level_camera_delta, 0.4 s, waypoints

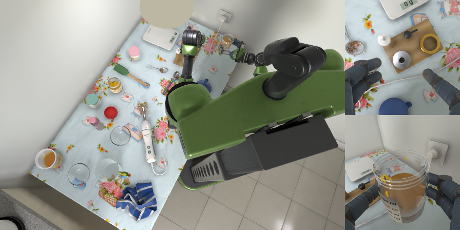R 357 1070 788, -42 34 84, 90 0 44, 65, tips 0 -40 145, 12 42 146, -12 41 147. L 143 1074 762, -17 95 26, 85 0 53, 63, tips 0 40 145, 12 -40 146, -12 -40 146. Base. Camera 1264, 3 95 30, 100 -3 0

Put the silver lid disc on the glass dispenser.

R502588499500500500485t500520496i500482498m500482497 L505558505474499483480t500487499i500510500m500511500 B500500500
